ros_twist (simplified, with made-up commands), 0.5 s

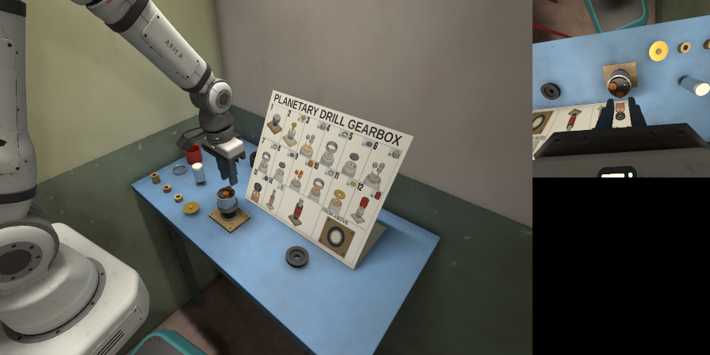R 465 -96 135, 3 -4 -100, 26 97 -3, 25. Base. Camera 35 -482 593, 66 42 -63, 51 -86 -3

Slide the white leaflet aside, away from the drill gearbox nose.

twist: {linear: {x: 0.114, y: 0.021, z: 0.010}, angular: {x: -0.57, y: -0.29, z: -0.75}}
gripper: {position: 0.036}
cmd_vel: {linear: {x: 0.000, y: 0.000}, angular: {z: 0.000}}
